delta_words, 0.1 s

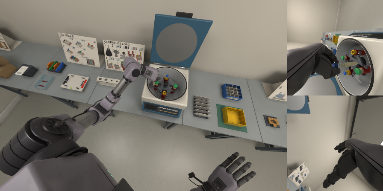R 394 537 -80, 91 24 35, 0 -83 56, 96, tips 15 -12 123, 26 105 124, 5 106 125, -16 106 122, -40 102 103. L 74 596 428, 33 79 51, -84 0 55, 13, tips 15 -33 124, 22 -61 125, 5 -62 125, -12 -43 56, -28 -40 51. Base. Camera 930, 0 90 43, 100 0 0

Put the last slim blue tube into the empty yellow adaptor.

R right 0 tipaway 0i500500500r500500500 L right 39 down 9 near 15 cw 10 close 13t502482494i499507498m500510496r500501500l500500500 B500500500
